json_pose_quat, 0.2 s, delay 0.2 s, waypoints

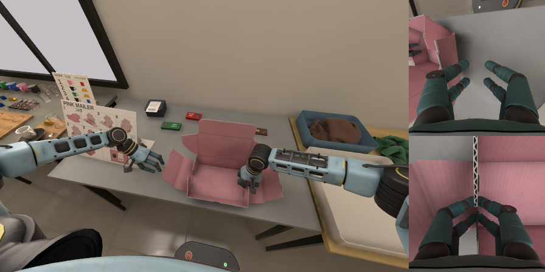R 431 -122 850, 1 0 -100, -1 100 0, 0, tips 19 -7 130, 19 5 130, -19 6 130, -19 -6 130. L 412 290 892, 0 -56 -83, -2 83 -56, 26, tips 18 21 130, 19 -21 131, -19 -21 131, -19 21 131. Base. Camera 131 16 1483, 65 12 -75, 19 -98 0
{"right": {"position": [0.431, -0.122, 0.850], "rotation": [0.004, -0.006, 1.000, 0.002], "gripper": 0.000, "thumb": [0.019, -0.007, 0.130], "index": [0.019, 0.005, 0.130], "middle": [-0.019, 0.006, 0.130], "ring": [-0.019, -0.006, 0.130]}, "left": {"position": [0.412, 0.290, 0.892], "rotation": [0.002, 0.009, -0.956, 0.292], "gripper": 0.026, "thumb": [0.018, 0.021, 0.130], "index": [0.019, -0.021, 0.131], "middle": [-0.019, -0.021, 0.131], "ring": [-0.019, 0.021, 0.131]}, "base": [0.000, 0.000, 0.000]}

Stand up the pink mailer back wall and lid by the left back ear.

{"right": {"position": [0.432, -0.122, 0.850], "rotation": [-0.001, -0.011, 1.000, 0.000], "thumb": [0.019, 0.017, 0.115], "index": [0.019, -0.032, 0.097], "middle": [-0.019, -0.032, 0.097], "ring": [-0.019, 0.033, 0.097]}, "left": {"position": [0.411, 0.267, 0.893], "rotation": [0.002, 0.009, -0.937, 0.349], "gripper": 0.029, "thumb": [0.018, 0.023, 0.130], "index": [0.019, -0.023, 0.131], "middle": [-0.019, -0.023, 0.131], "ring": [-0.019, 0.023, 0.131]}}
